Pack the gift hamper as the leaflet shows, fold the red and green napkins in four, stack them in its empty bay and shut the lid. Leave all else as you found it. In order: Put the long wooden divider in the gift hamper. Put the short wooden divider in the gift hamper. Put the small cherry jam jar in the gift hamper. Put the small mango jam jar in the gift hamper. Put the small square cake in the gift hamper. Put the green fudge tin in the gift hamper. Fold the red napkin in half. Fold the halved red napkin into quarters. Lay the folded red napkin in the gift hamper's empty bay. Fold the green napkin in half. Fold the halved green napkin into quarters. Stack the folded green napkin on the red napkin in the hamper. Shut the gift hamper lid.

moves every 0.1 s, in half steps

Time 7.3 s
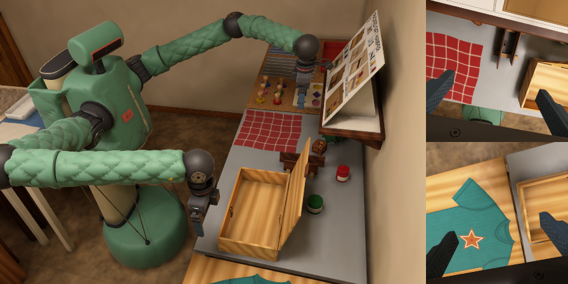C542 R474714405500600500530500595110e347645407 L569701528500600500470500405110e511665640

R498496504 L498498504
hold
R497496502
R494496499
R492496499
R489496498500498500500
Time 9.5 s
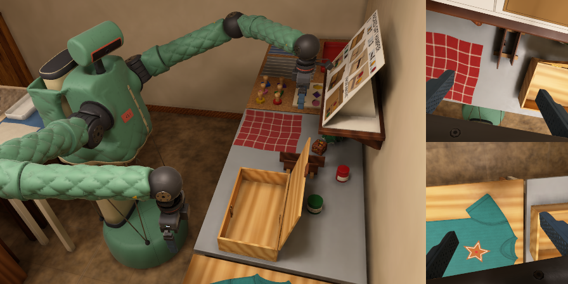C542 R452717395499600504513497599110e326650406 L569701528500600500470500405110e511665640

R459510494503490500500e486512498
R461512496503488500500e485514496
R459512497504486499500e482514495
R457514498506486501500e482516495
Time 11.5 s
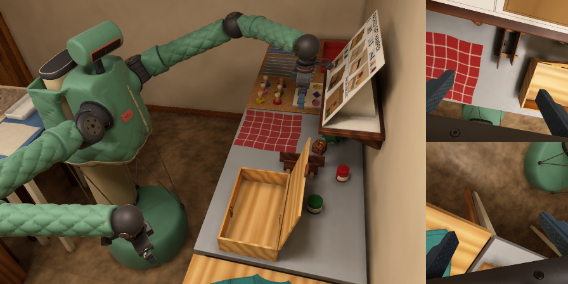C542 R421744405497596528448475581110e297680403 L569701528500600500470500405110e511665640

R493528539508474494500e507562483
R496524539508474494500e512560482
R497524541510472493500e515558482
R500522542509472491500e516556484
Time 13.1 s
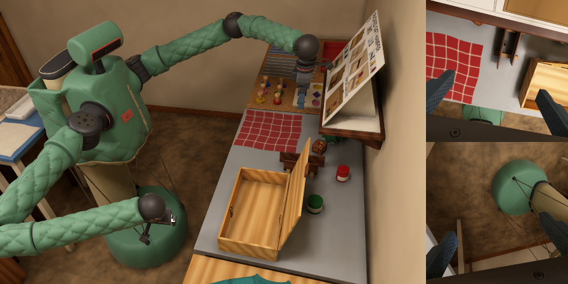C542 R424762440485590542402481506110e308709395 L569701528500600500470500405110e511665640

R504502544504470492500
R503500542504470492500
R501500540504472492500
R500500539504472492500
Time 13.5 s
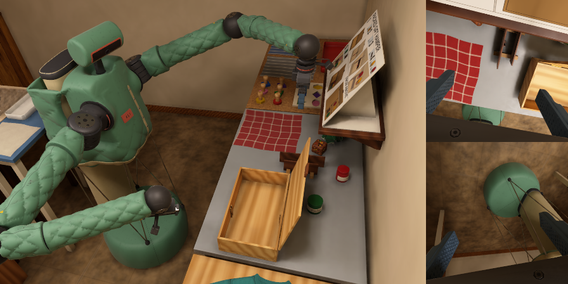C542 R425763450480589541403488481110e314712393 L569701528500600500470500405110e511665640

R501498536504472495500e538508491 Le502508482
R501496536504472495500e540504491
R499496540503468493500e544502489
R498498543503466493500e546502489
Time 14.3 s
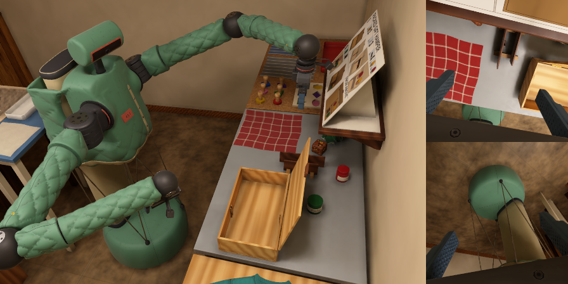C542 R425763463473590535417496444110e325712391 L569701528500600500470500405110e511664640

R494496523502480496500e531492495 Le503512481
R496494522500480497500e529492497
R495494521500480497500e529492497
R494494519500482497500e528492498
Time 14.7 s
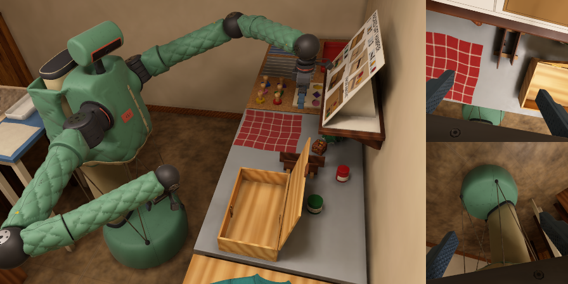C542 R424762467469590532427499432110e330710390 L569701528500600500470500405110e511665640

R493494517502484499500e526490499
R494494516502484499500
R495496513500484497500
R495496513500486497500
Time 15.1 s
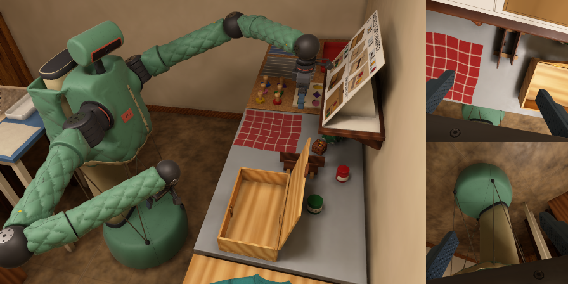C542 R423762470467590528436501423110e333708390 L569701528500600500470500405110e511665640

R494494512500488500500e520490498
R494494512500488500500e520486498
R495496511499488498500e520490498
R496496508499490498500e519494499
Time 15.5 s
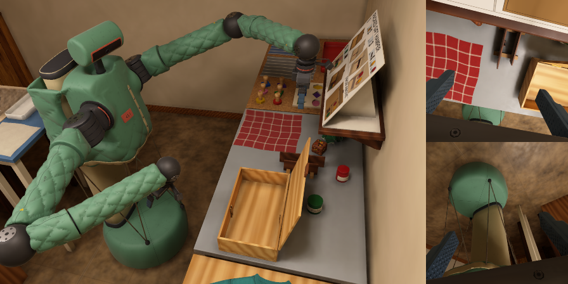C542 R422761472465590525443501418110e335707389 L569701528500600500470500405110e511665640

R496494508500492500500e516490499
R496496508500492500500e516490499
R495496506500494500500
R496494505500496500500
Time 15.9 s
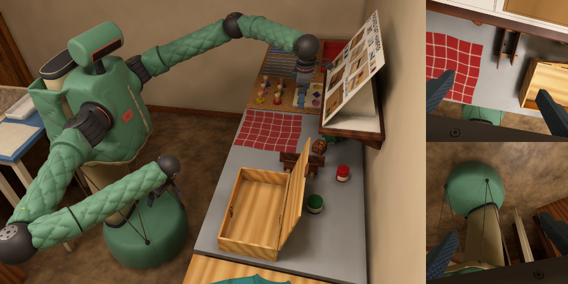C542 R421761473464590523448501415110e337705389 L569701528500600500470500405110e511665639

R498496504500496500500
R498498504
hold
hold
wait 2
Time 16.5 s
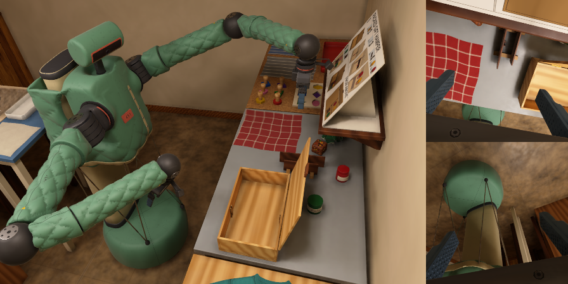C542 R421761473464590523449501414110e337705389 L569701528500600500470500405110e511665639

R498494504
hold
R498494504
hold
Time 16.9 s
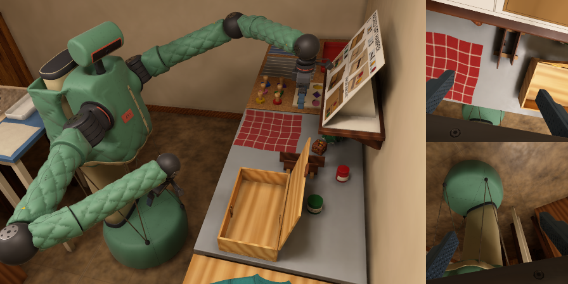C542 R421761474464590523449501414110e337705389 L569701528500600500470500405110e511665639

hold
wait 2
R500492503e509492499 L498492504e503500483
R500486503e509484499 L498486504e503494483
R498478504e509478499 L497478502e505488482
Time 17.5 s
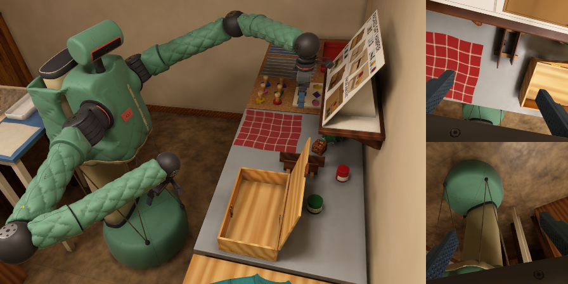C542 R421759474464590523449501414110e337703389 L569699528500600500470500405110e511664640

R497472502e507474500 L498472501e503484481
R498466501e509468499 L500466503e503478481
R500460503e509462499 L498460504e503472483
R500454503e510456500 L498454504e502466482
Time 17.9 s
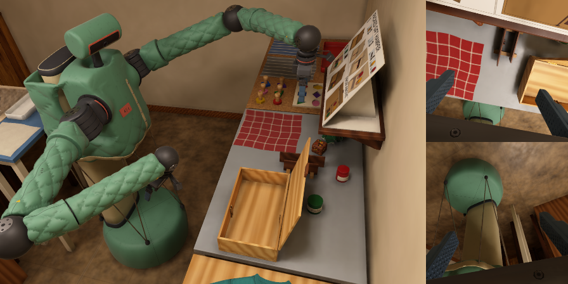C542 R421751474464590523449501414110e337697389 L569692528500600500470500405110e511657640

R500448503e509456499 L498446504e501464480
R497450502e507460500 L498450504e502468479
R498450501e509458499 L498450501e502466479
R500452503e510456500 L498454501e503466481
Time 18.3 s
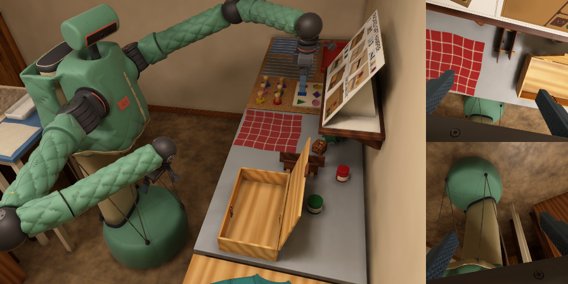C542 R421741473464590523449501414110e337687389 L569681528500600500470500405110e510648639

R500452503e510456500 L498454504e502464482
R498456504e509458499 L498456504e502466482
R498458504e509460499 L498458504e503470481
R500458503e510458500 L498458504e503468481
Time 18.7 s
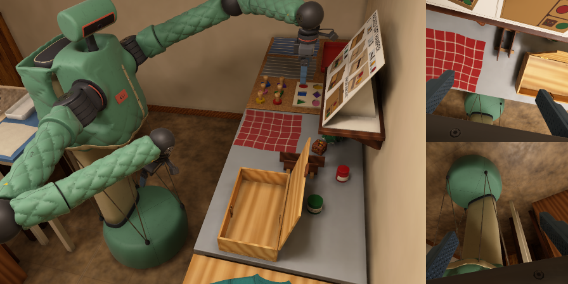C542 R421732474464590523449501414110e337678389 L569672528500600500470500405110e510638639

R500456503e510460500 L498458504e503468481
R500458503e509460499 L497458502e503470481
R498454501e509456499 L497454502e503466481
R497454502e509456499 L498454504e503466481
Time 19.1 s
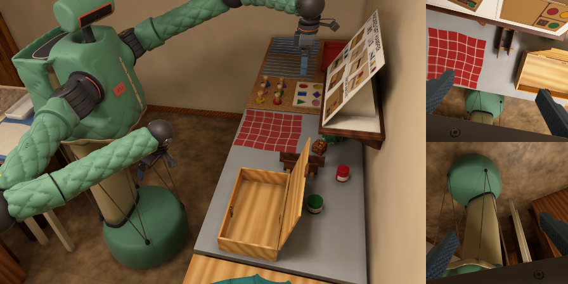C542 R421723473464590523449501414110e337669389 L569663528500600500470500405110e510629640

R498454504e510454500 L498452504e503464481
R498454504e512454499 L498452504e502464479
R500454503e510456500 L498456504e502466479
R500456503e510458500 L500456503e502468479
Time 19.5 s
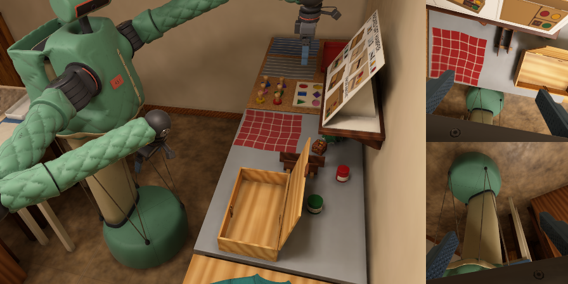C542 R421715474464590523449501414110e337660389 L569655528500600500470500405110e510620640

R498458504e510460500 L500458503e505470479
R498454504e510456500 L498454504e503466481
R500450503e510454500 L498450504e502464479
R500452503e510456500 L498452504e502466479
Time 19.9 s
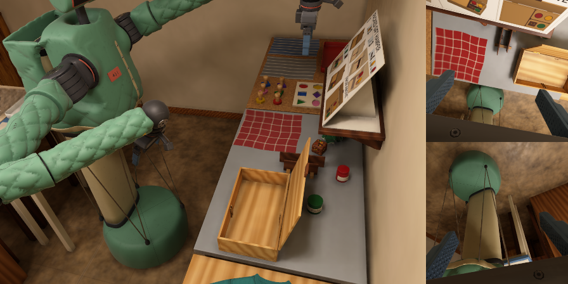C542 R421704474464590523449501414110e337651389 L569644528500600500470500405110e510611640

R497456502e510458500 L498456504e502468479
R497458502e510458500 L498458504e503468481
R500456503e512456499 L497456502e504468478
R500454503e512456499 L497454502e504466478
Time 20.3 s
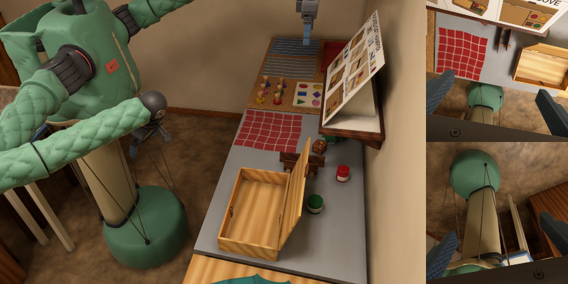C542 R421695473464590523449501414110e337642389 L569635528500600500470500405110e510602640

R498452504e512454499 L498454504e502464479
R498454504e510456500 L498456504e502466479
R498454504e512458499 L498454504e502468479
R498454504e512456499 L498452504e504466478
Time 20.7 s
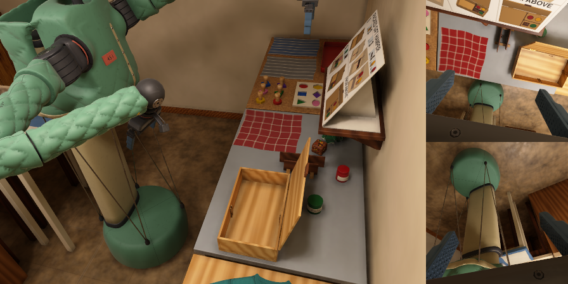C542 R421686474464590523449501414110e337632389 L569626528500600500470500405110e510592640

R498454504e512454499 L498454504e504466478
R500452503e512454499 L498452504e503464476
R500454503e512456499 L498454504e502466479
R498454504e510456500 L498454504e504466478
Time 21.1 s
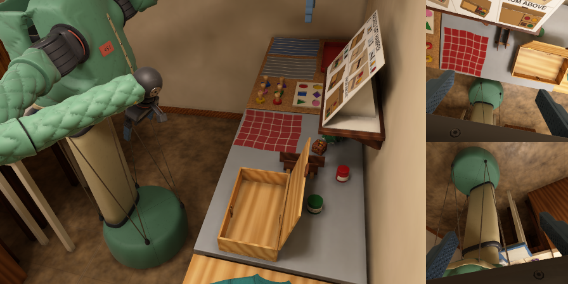C542 R421677474464590523449501414110e337623389 L569618528500600500470500405110e510583640

R497452502e510454500 L498452504e503464476
R497452502e512454499 L496452505e503464476
R498456504e512454499 L496456505e504466478
R498464504e513456498 L498466504e505472479
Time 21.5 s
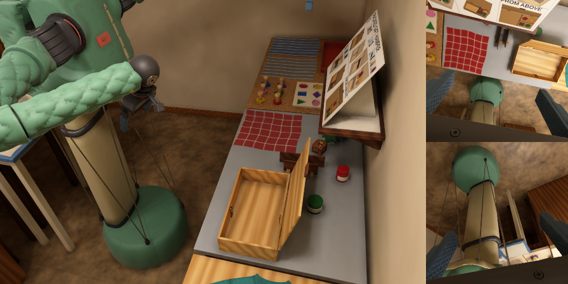C542 R421667474464590523449501414110e337613389 L569607528500600500470500405110e510573640

R500472503e513464498 L498472504e504478478
R500478503e512476499 L498478504e503486476
R498484504e512488499 L498484504e503496476
hold
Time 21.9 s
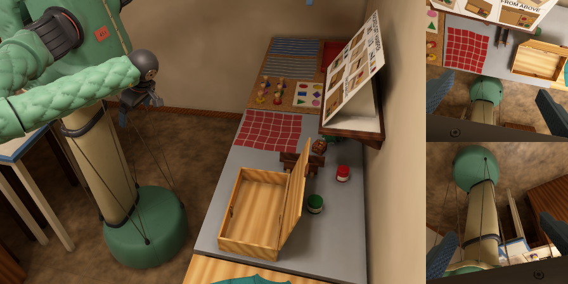C542 R421664474464590523449501414110e337608389 L569604528500600500470500405110e511568640

hold
L498496504
hold
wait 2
B501498501
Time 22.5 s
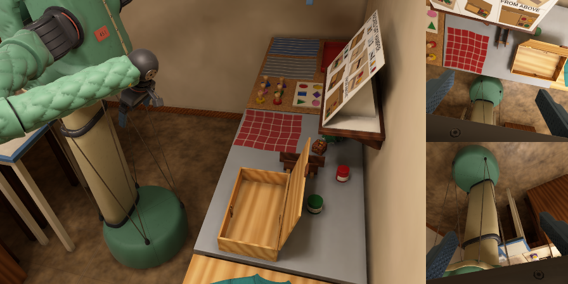C542 R421664474464590523449501414110e337608389 L569604528500600500470500405110e511568640

B502494503
B504488505
R499498498 B506483508
B508479510
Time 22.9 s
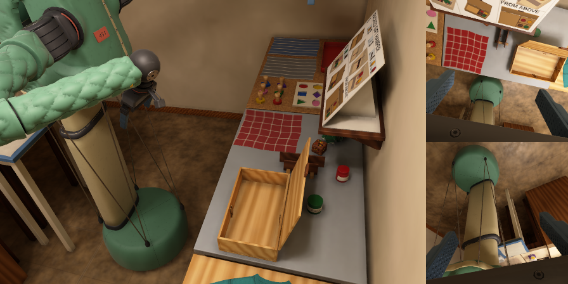C542 R423663470463590522451501413110e340608384 L570604527500600500471500404110e510568637

B510475512
B512470514
B513466516
B514463517
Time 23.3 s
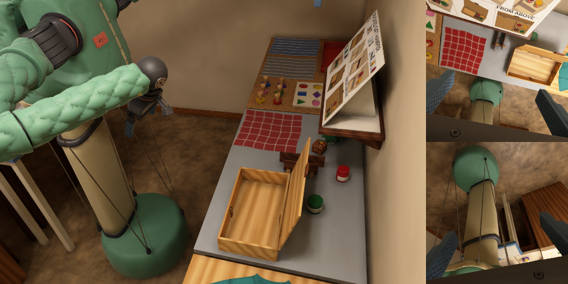C542 R429664459462590521454501411110e349608371 L574604522500600500475500403110e509568630

B516459519
B517457521
B518455522
B519452522
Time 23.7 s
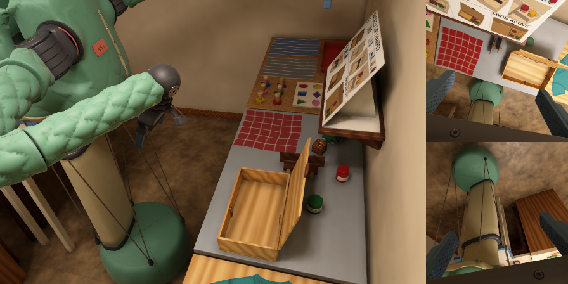C542 R438664445461590518460501408110e364608352 L578604516500600500481500402110e507568621

B519451523
B519451523
B520449524
B520449524
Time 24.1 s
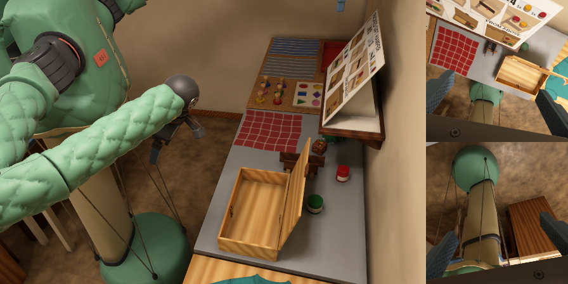C542 R448664431460590516465501406110e383608331 L584604510500600500487500401110e506568609

B520450524
B519452523
B518453522
B517455521
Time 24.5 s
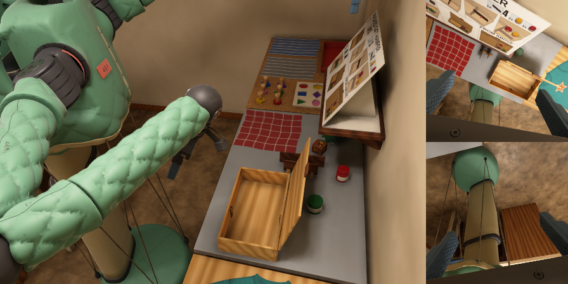C542 R462664413459590513473501404110e402607311 L592604504500600500495500400110e506568598

B517458520
B515462518
B514464517
B512469515
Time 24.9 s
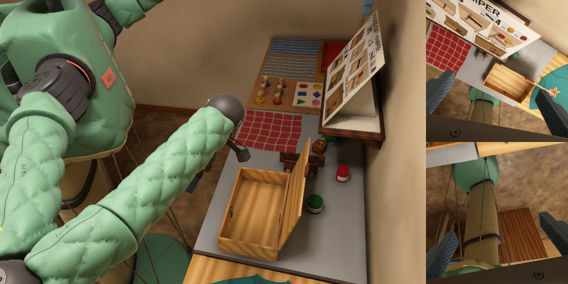C542 R473664402458590510478501402110e419607296 L597604499500600500500500400110e507568589

B511473513
B509476511
B507481508
B505486506
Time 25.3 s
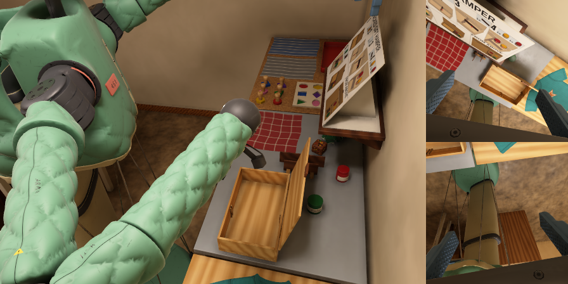C542 R479664396458590509481501402110e430607288 L601604497500600500504500400110e507568583

B503492504
hold
hold
hold
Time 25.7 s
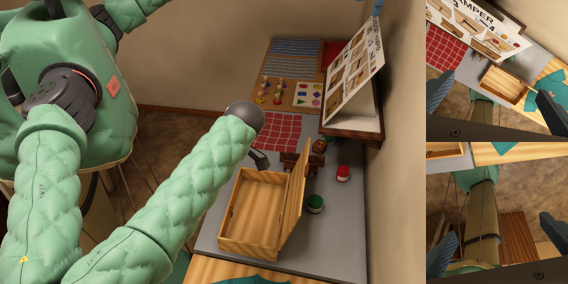C542 R481664394458590509482501402110e432607286 L601604496500600500504500400110e507568582

hold
hold
hold
hold
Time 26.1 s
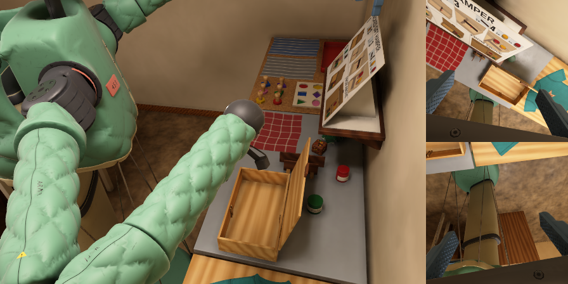C542 R481664394458590509482501402110e431608286 L601604497500600500504500400110e508568581

hold
hold
hold
E507506
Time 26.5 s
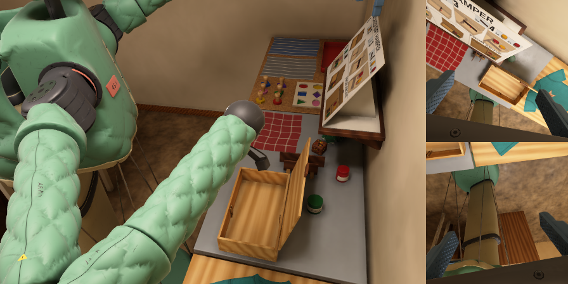C542 R481664394458590509482501402110e432608286 L601604496500600500504500400110e508568582

E529526
R498498500 L496498501 E560554
E585577
L496498501 E594584
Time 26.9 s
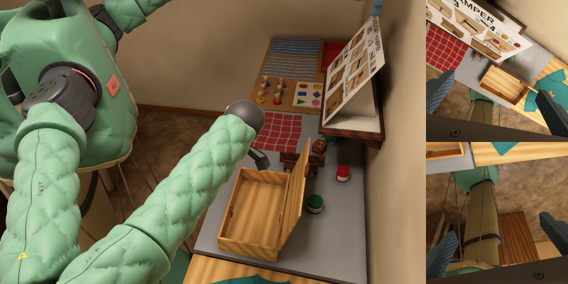C542 R481664394458590509482501402110e432608286 L601604496500600500504500400110e508568582

E579571
hold
hold
hold
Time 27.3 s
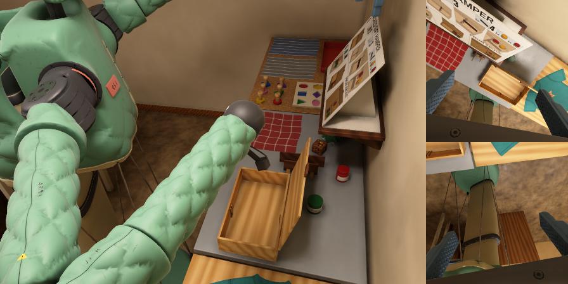C542 R481664394458590509482501402110e432608286 L601604496500600500504500400110e508568582

hold
hold
hold
hold
L483536513500502498494
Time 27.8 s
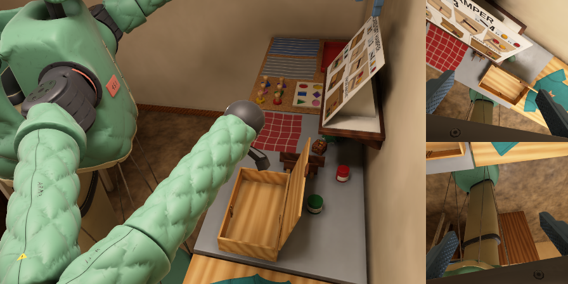C542 R481664394458590509482501402110e432608286 L601605496500600500504500400110e508568582

L468578524501506496487
L463596531499508496500
L463590529498508498494
L461592526498506498500e499544533
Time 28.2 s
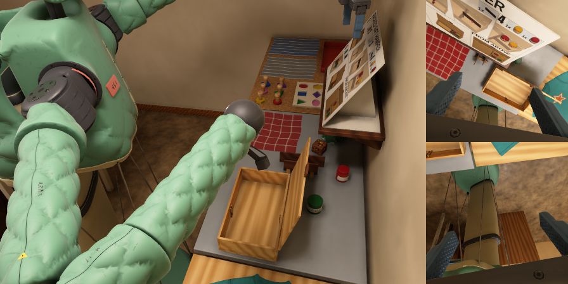C542 R481664394458590509482501402110e432608286 L594625502503600500499500400091e506577594

L460594522498506498493
L462590522501508496500
L462594524501508496494
L464592525498506498500
